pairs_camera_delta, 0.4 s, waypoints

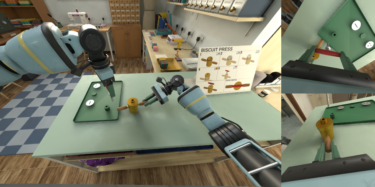R 27 53 548, -83 53 16, -31 -68 66, 19. L -149 -22 438, 0 70 72, -58 -59 57, 79. Base. Camera 471, 0 -70 -71

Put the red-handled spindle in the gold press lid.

R: position x=+0 y=+1 z=+0 rotation rx=-0.1 ry=+0.0 rz=-0.1 grip=-12 | L: position x=+50 y=-16 z=-16 rotation rx=-0.1 ry=-27.8 rz=-28.9 grip=-8
